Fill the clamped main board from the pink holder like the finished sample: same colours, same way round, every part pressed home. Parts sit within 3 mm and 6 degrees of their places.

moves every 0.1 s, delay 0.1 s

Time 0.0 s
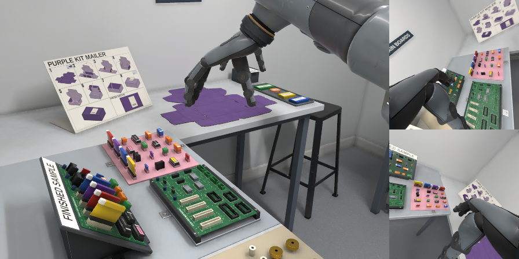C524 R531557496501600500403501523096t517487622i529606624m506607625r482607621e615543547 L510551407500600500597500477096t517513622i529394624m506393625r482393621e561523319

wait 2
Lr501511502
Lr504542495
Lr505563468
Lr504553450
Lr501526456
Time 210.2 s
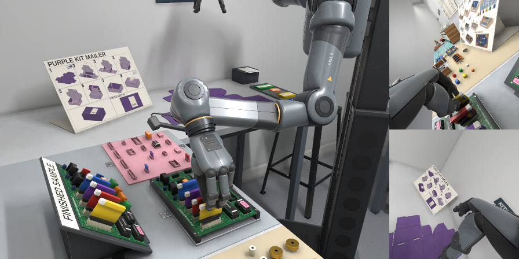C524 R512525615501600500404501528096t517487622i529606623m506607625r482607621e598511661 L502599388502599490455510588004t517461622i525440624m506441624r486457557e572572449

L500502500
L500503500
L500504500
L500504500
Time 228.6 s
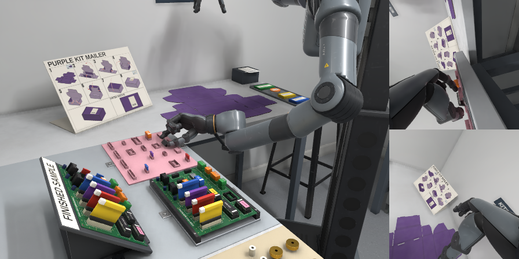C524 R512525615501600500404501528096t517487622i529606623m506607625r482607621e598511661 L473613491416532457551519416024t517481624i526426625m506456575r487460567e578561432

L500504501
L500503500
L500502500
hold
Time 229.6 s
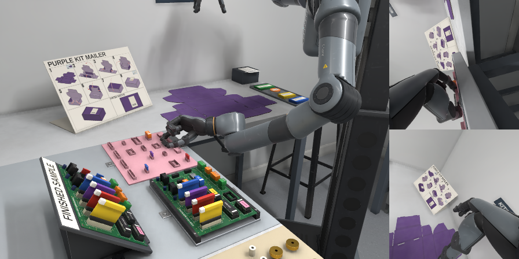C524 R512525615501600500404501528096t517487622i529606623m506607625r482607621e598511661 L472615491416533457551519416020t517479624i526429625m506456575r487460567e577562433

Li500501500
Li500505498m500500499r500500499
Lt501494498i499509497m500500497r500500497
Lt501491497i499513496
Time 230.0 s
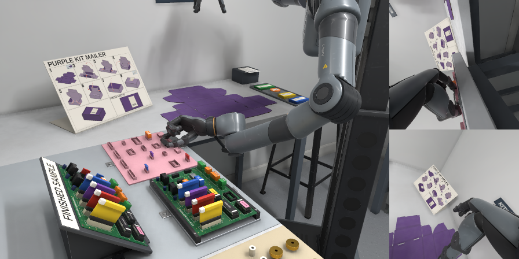C524 R512525615501600500404501528096t517487622i529606623m506607625r482607621e598511661 L473615491416533457551519416015t516475624i525431625m506456575r487460567e577562433

Li499512497m500500497r500500497
Lt501491498m500500497r500500497
L501499500t502491498m500500497r500500497
L501497499m500500497r500500497
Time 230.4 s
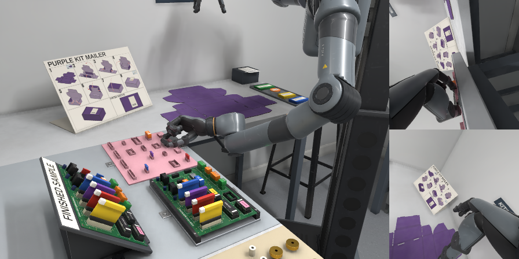C524 R512525615501600500404501528096t517487622i529606623m506607625r482607621e598511661 L472615491416533457551519416014t516474623i525433625m506456571r487460563e577562433

L500495499m500500497r500500497
L500493500
L501491500m500500497r500499497
L500490500
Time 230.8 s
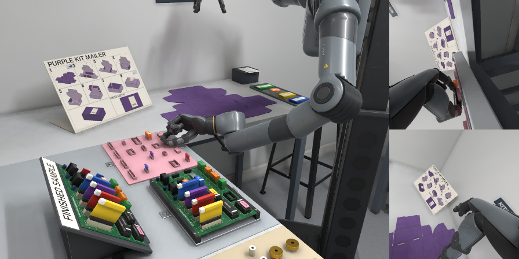C524 R512525615501600500404501528096t517487622i529606623m506607625r482607621e598511661 L473613491416533457551519416014t516475623i525433625m506456568r487460560e578561432

L499491500m500500497
L500491500r500499499
L500492499
L500494499t503490498m500499499r500499499
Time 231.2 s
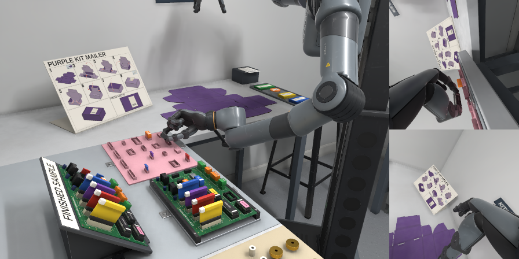C524 R512525615501600500404501528096t517487622i529606623m506607625r482607621e598511661 L473609491416533457550519416014t516475623i525433625m506456565r487459557e578560431

L500496500
hold
hold
hold
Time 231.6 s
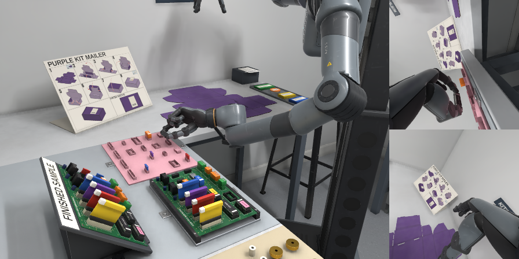C524 R512525615501600500404501528096t517487622i529606623m506607625r482607621e598511661 L473608491416533457550519416014t517475623i525433625m506455564r486458557e579560431

L500495497501495498500
L500490494503491494500
L499489491507487490500e506506505
L498490488510483487500e503507507
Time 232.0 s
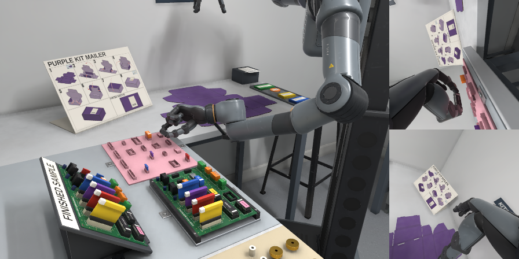C524 R512525615501600500404501528096t517487622i529606623m506607625r482607621e598511661 L473605489422539451559519421014t517475623i525433625m506455564r486458557e581561432

L498492486511481486500e501508508
L498495485513482486500
L498496483515483486500
L498496482516483486500
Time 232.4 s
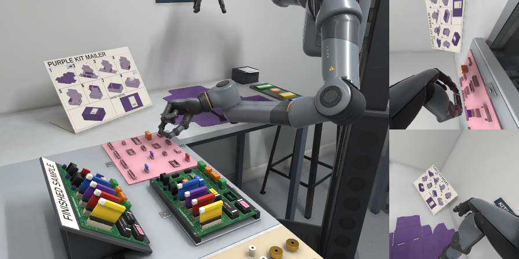C524 R512525615501600500404501528096t517487622i529606623m506607625r482607621e598511661 L473603483443559443578517440014t517475623i525433625m506455564r486458557e581564434

L498497482517484487500
L498498482519485488500
L498498481520486489500
L498499479521488489500
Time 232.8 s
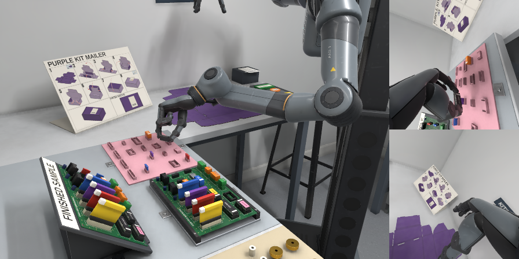C524 R512525615501600500404501528096t517487622i529606623m506607625r482607621e598511661 L473603475472584454593513467014t517475623i525433625m506455564r486458557e581565436

L499500478522489490500e502494493
L499501478522490490500
L499501478523491491500
L499502478524492492500
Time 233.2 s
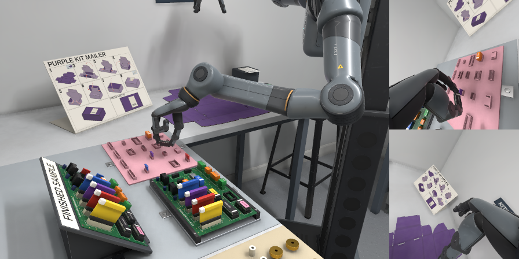C524 R512525615501600500404501528096t517487622i529606623m506607625r482607621e598511661 L473603467491598482599507485014t517475623i525433625m506455564r486458557e582563433

L500504478525494492500
L500505478526495493500
L500506478526497493500
L500507478526498493500
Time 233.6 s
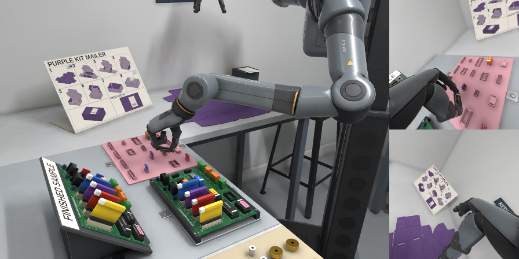C524 R512525615501600500404501528096t517487622i529606623m506607625r482607621e598511661 L473605459501598519600500494014t517475623i525433625m506455564r486458557e585560430

L500508479525499493500
L500509482524500494500
L500508487519500496500
L500507492513500497500
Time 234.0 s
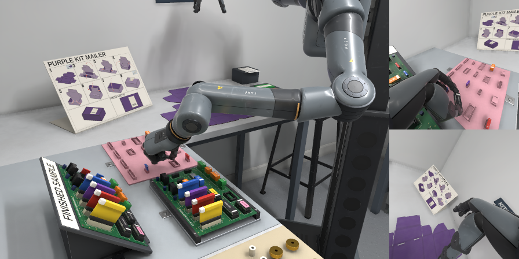C524 R512525615501600500404501528096t517487622i529606623m506607625r482607621e598511661 L473608451509585552600493493014t517475623i525433625m506455564r486458557e583558429

L500506496507500498500
L500504498503500499500
L501503499
L501502500
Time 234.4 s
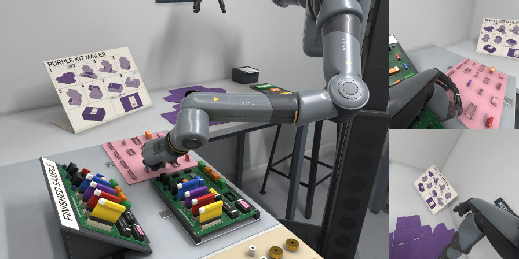C524 R512525615501600500404501528096t517487622i529606623m506607625r482607621e598511661 L473609450511580560599492493014t517475623i525433625m506455564r486458557e580559430

hold
L500501500
hold
L500500500501500500500
hold
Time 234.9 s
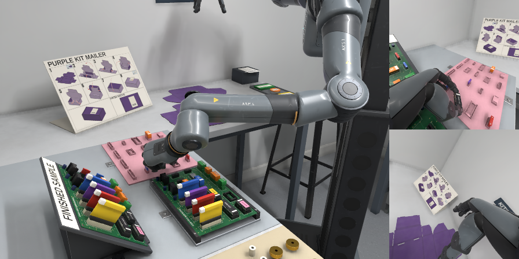C524 R512525615501600500404501528096t517487622i529606623m506607625r482607621e598511661 L473610450511580559599492493014t517475623i525433625m506455564r486458557e580560430

hold
L500501503
L501503505
L502504505
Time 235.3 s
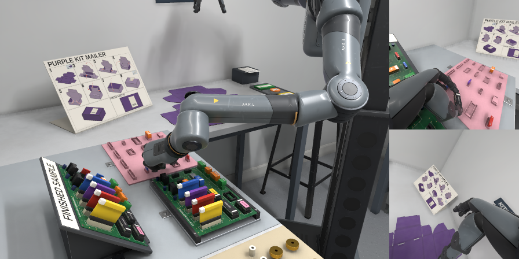C524 R512525615501600500404501528096t517487622i529606623m506607625r482607621e598511661 L473610450511579560599492493014t517475623i525433625m506455564r486458557e580560431

L502505504
L501505503
L500505502
L500504501
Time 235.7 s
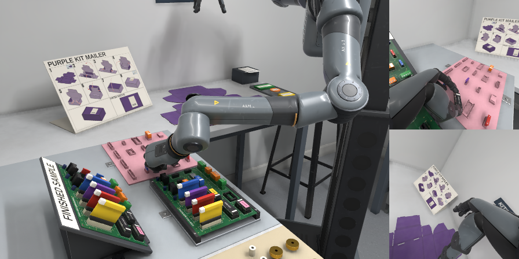C524 R512525615501600500404501528096t517487622i529606623m506607625r482607621e598511661 L474612452511579560599492493014t517475623i525433625m506455564r486458557e581561431

L500503500t501490498
L500502499
L500501499
L500501499
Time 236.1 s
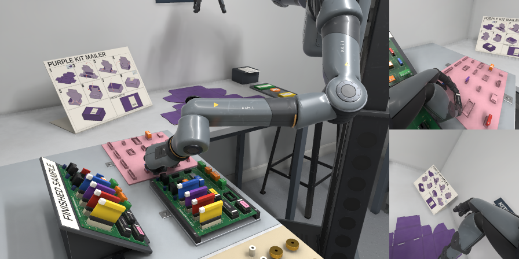C524 R512525615501600500404501528096t517487622i529606623m506607625r482607621e598511661 L474614452511579560599492493014t516475623i525433625m506455564r486458557e580561432

L500501498
L500501499
hold
hold
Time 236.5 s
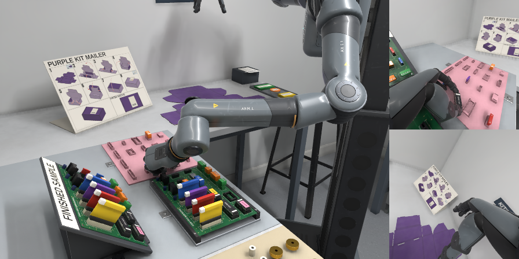C524 R512525615501600500404501528096t517487622i529606623m506607625r482607621e598511661 L474614451511579560599492493014t516475623i525433625m506455564r486458557e580561432

Lt501493499i499508498
Lt501497500i500503500
Lt500501500i500499500
Lt500501500i500499500
Lt500502500i500498500
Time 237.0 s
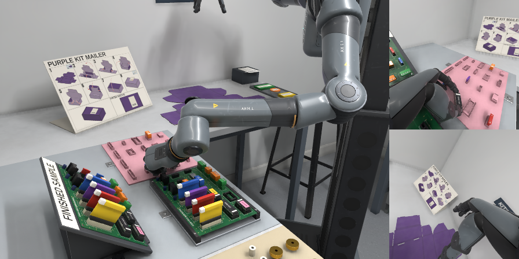C524 R512525615501600500404501528096t517487622i529606623m506607625r482607621e598511661 L474614451511579560599492493016t516476623i525432625m506455564r486458557e580561432

Lt500502500i500498500
Lt500503500i500497500
L500500500
hold
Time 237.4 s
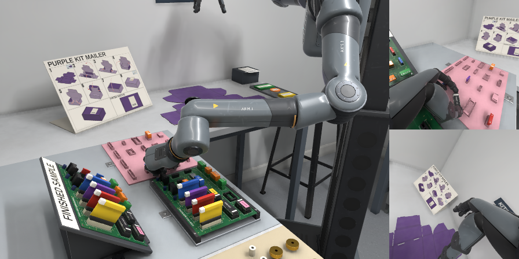C524 R512525615501600500404501528096t517487622i529606623m506607625r482607621e598511661 L474614451511579560599492493019t516478623i526430625m506455564r486458557e580561432

Lm500500502r500501502
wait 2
L500498499
L499492497
L499485495498498500500t501500500m500501504r500501503
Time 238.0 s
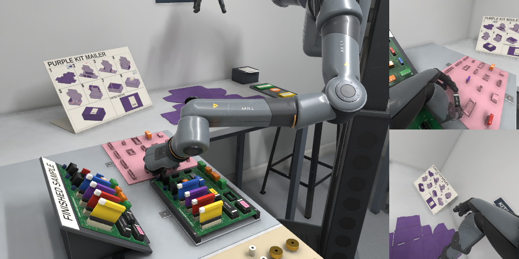C524 R512525615501600500404501528096t517487622i529606623m506607625r482607621e598511661 L474614451511579560599492493021t516479623i526428625m506455566r487459558e580561432

L500481495491491500500m500501506r500501505
L502480497484483502500m500501507r500501506
L503482502481479502500m500500505r500500505e527501500
L503485505481479501500m500500503e518510510
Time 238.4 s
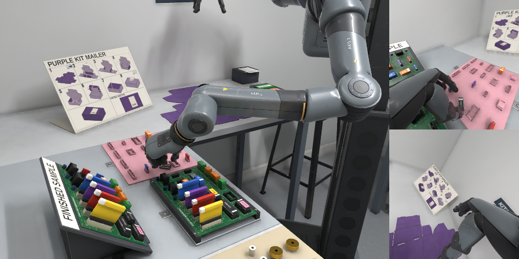C524 R512525615501600500404501528096t517487622i529606623m506607625r482607621e598511661 L474607449501588548599493511021t517479623i526428625m506456572r487460564e586558429

L501488505481478499500m500500502r500500502
L500491505480477497500
L500491506481478496500
L500491507482480495500
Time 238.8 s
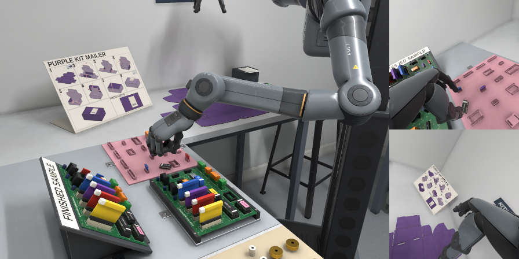C524 R512525615501600500404501528096t517487622i529606623m506607625r482607621e598511661 L474602450492598520590498543021t517479623i526428625m506456575r487460566e590563434

L500493506486484496500
L500495505491489496500
L501497503495494497500
L501498503497497498500
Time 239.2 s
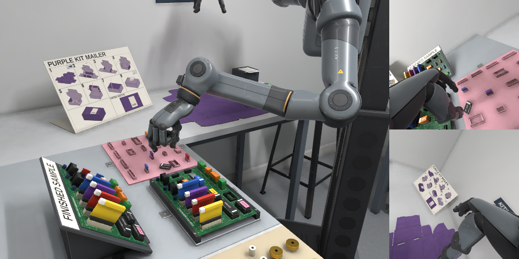C524 R512525615501600500404501528096t517487622i529606623m506607625r482607621e598511661 L474599452495600502579502561021t517479623i526428625m506456575r487460566e583567439

L500499502
L500499501
hold
hold
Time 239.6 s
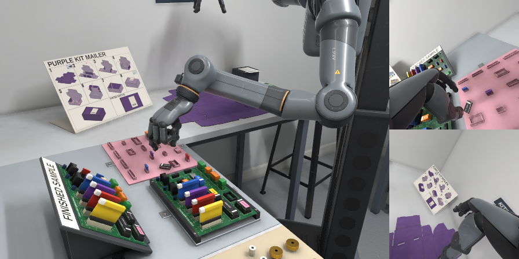C524 R512525615501600500404501528096t517487622i529606623m506607625r482607621e598511661 L474599452496600500578503563021t517479623i526428625m506456575r487460566e581568439

L500500501
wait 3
Lt500501500i500498500m500500501
Lt500508502i501490502m500499512
Lt500520501i502479501m500488532
Lt500528499i503471499m500458546
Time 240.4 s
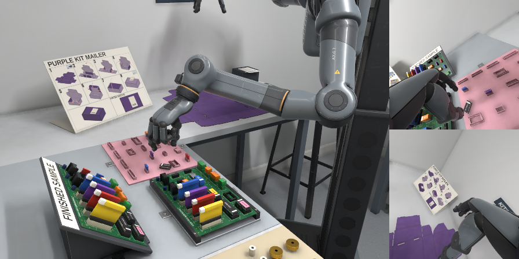C524 R512525615501600500404501528096t517487622i529606623m506607625r482607621e598511661 L474599452497600500578503563024t517481624i526425626m506457578r487460566e581568439

Lt500526497m500445538
Li501486497m500450518
Lm500471502
hold
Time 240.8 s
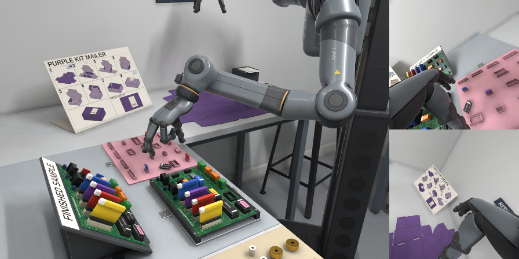C524 R512525615501600500404501528096t517487622i529606623m506607625r482607621e598511661 L474599452497600500578503563096t516512622i529396624m506401626r487460566e581568439

Lm500495499
L500499500500498500500t500495502i499509501m500506500
L500498500500494500500t500489502i499515501m500512500
L500498501500491500500i499514501m500512500
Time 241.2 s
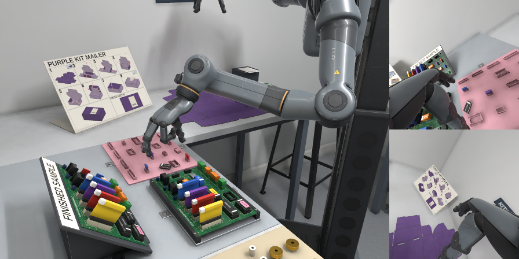C524 R512525615501600500404501528096t517487622i529606623m506607625r482607621e598511661 L474598452496600500577503564096t516511622i529400625m506397625r487460566e580568440

L500499501500491500500t500489501i499512500m500512500
L500500501499491500500t500489500i499512500m500512500
L500500500499490501500t500490500i499511500m500512500
L499500501499490501500t500490500i499511500m500512500
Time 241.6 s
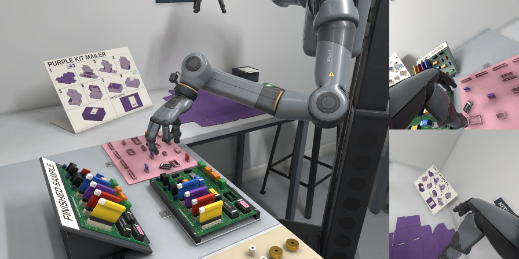C524 R512525615501600500404501528096t517487622i529606623m506607625r482607621e598511661 L474598453496600499567503574065t517496624i527417625m506413625r487460566e578570443

L499501501500490500500t500490500i499512500m500512500e492502505
L500501500500491500500t500491500i499512500m500512500
L500502500499491500500t500491500i499508500m500512500
L500502500499490500500t500490500i499506500m500505500
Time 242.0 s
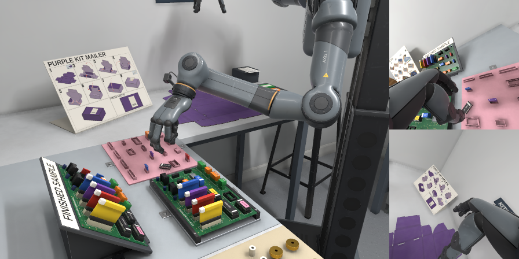C524 R512525615501600500404501528096t517487622i529606623m506607625r482607621e598511661 L474599453496600498555504583040t517485624i526430625m506428625r487460566e575571445

L499502500499490500500t500489500m500505500
L499503501500490500500t500499499
L500504501499491500500t501496499i500504499m500506499r500500499
L500505501499491500500t500495500i500501500m500502500r500500501
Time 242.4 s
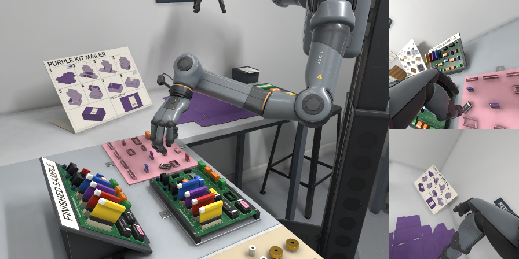C524 R512525615501600500404501528096t517487622i529606623m506607625r482607621e598511661 L474600453496600497544504590025t517476624i525435625m506434625r487460566e572572449

L500506500499490500500t500495499i500502499m500501499r500499500
L499508500500491501500t500499500i500499500m500499500r500500501
L500511500500493500500t500499500
L500511500499495500500
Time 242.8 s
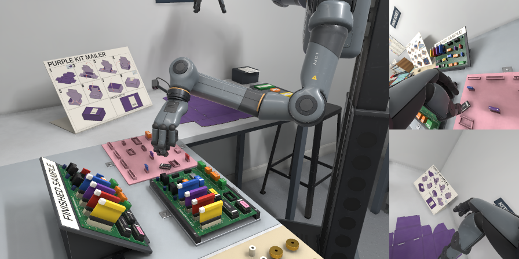C524 R512525615501600500404501528096t517487622i529606623m506607625r482607621e598511661 L474603453496600496530505595020t517473623i525436624m506436624r487459567e569574453

L500508500
L500505500t500499500i500499500
L500503500
hold
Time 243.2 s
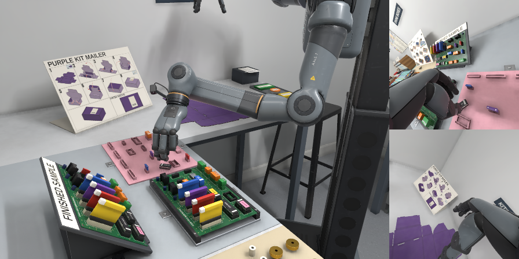C524 R512525615501600500404501528096t517487622i529606623m506607625r482607621e598511661 L474606452496600495527506596020t517472623i525435624m506436624r487460567e569574455

hold
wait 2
L500507499
L500514500
L500517500
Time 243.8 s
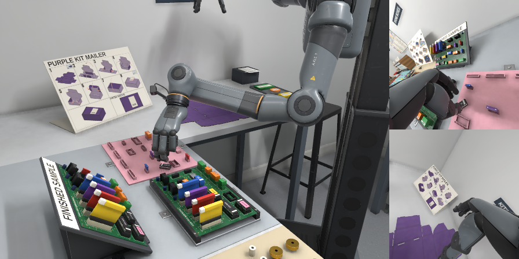C524 R512525615501600500404501528096t517487622i529606623m506607625r482607621e598511661 L474608452496600495527506596020t517472623i525435624m506436624r487460567e569574455

L500514500
L500510500
L500505500
L500503500
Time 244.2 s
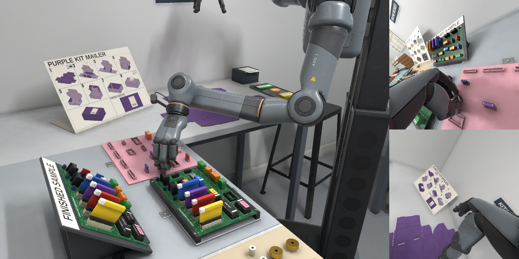C524 R512525615501600500404501528096t517487622i529606623m506607625r482607621e598511661 L474614452496600495527506596020t517472623i525435624m506436624r487460567e570575456

hold
L500501500
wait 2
L499501500502500500500
L499501500503500500500
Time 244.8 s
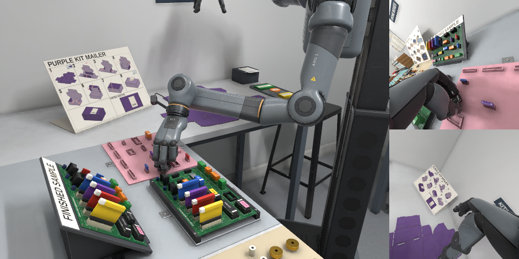C524 R512525615501600500404501528096t517487622i529606623m506607625r482607621e598511661 L474614452496600495527506596019t517471623i525435624m506436624r487460567e570575456

hold
L499501500501500500500
hold
hold
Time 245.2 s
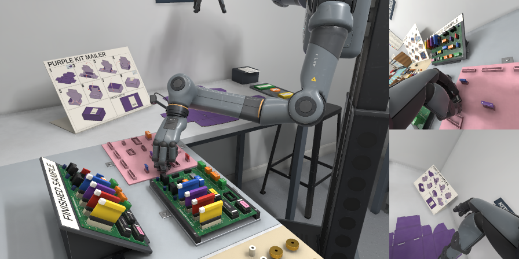C524 R512525615501600500404501528096t517487622i529606623m506607625r482607621e598511661 L473614452496600498527503596019t517471623i525435624m506436624r487460567e570575456

hold
Lt500496500i500504500m500504500
hold
Lt500496500i500504500m500504500
Lt500498500i500504500m500505500
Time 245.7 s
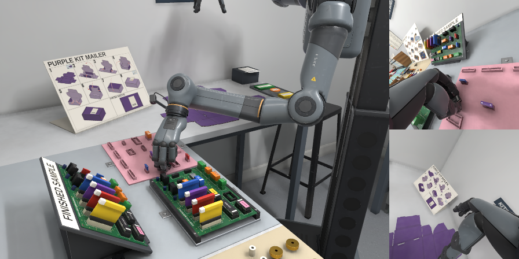C524 R512525615501600500404501528096t517487622i529606623m506607625r482607621e598511661 L473614453496600499527502596014t516469624i525438624m506439624r487460567e570575456

Li500501500m500501500
L500501499t501493498i500502499m500502499r500500498
Lt502488496i500504498m500504497r500500497
Lt502486496i500505498m500505497
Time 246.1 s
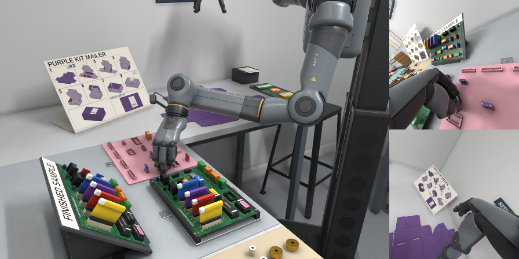C524 R512525615501600500404501528096t517487622i529606623m506607625r482607621e598511661 L473614453496600499527502596013t516468623i525439624m506440625r487460566e570575456

L501496499i500506498m500506497r500500497e499498495
L501488498500501500500m500506498r500500497
L507481492500504500500r500500497
L518476482500509500500r500500497
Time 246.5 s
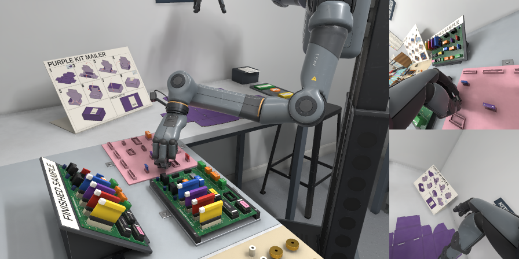C524 R512525615501600500404501528096t517487622i529606623m506607625r482607621e598511661 L473611452496600499528502596011t517467623i525439624m506440624r487460562e570575455

L529477471500515500500
L538482463500520500500t501489497r500500497
L543488458500523500500
L544492457500524500500
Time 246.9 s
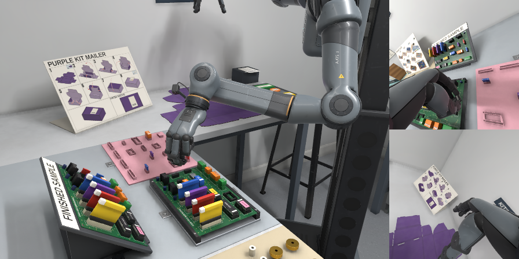C524 R512526615501600500404501528096t517487622i529606623m506607625r482607621e598511661 L484603442496600499547503588011t517467623i525439624m506440624r487460560e586571444

L544496457500524500500r500499498e568462474
L544500458500524500500
L542504461500523500500
L537508466501519500500r500498499
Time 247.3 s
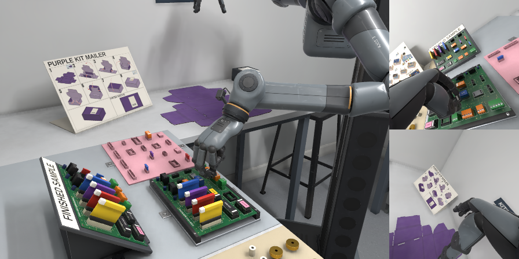C524 R512525615501600500404501528096t517487622i529606623m506607625r482607621e598511661 L505601422496600500578503562011t517467623i525439624m506440624r487459557e615556433

L526510475500514500500
L514511486500508500500
L505510495
L500507500500501499500
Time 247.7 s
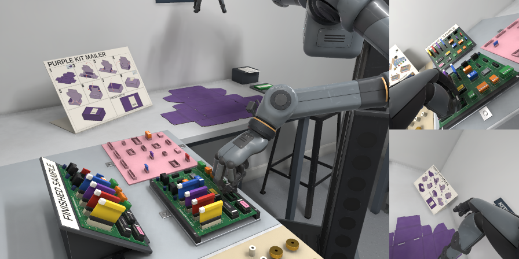C524 R512525615501600500404501528096t517487622i529606623m506607625r482607621e598511661 L515605414496600501588503547011t517467623i525439624m506440624r486457556e628544431

L500505501
hold
L500501500
hold
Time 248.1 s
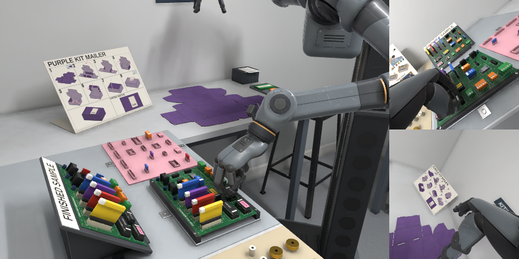C524 R512525615501600500404501528096t517487622i529606623m506607625r482607621e598511661 L515607414497600501588502547011t517467623i525439624m506440624r486457556e627544431

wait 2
L500501501500501499500
L499502501499503499500
L499503501
L500502500500501499500
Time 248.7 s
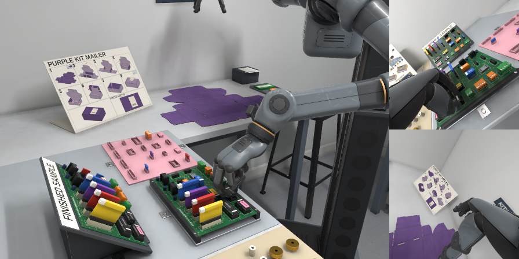C524 R512525615501600500404501528096t517487622i529606623m506607625r482607621e598511661 L515608414498600501589502545011t517467623i525439624m506440624r486457556e627544430

L500502500
L500503500
hold
L500503500
